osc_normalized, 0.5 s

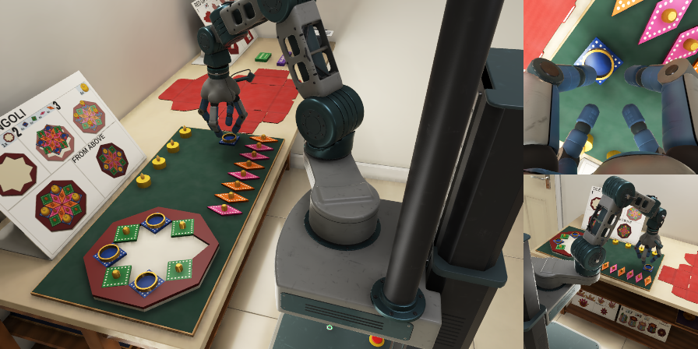R 462 -325 76, 0 1 -100, 1 100 1, 50, tips 0 -35 158, 34 0 158, 0 34 158, -34 0 158. Base. Camera 7 636 665, 27 -76 -59, -95 -31 -4

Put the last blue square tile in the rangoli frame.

[-0.010, -0.133, -0.049, -0.007, 0.001, 0.048, 0.38, 0.000, 0.000, 0.000, 0.000, 0.000, 0.000, 0.000, 0.000, 0.000, 0.000, 0.000, 0.000, 0.000, 0.000, 0.000]
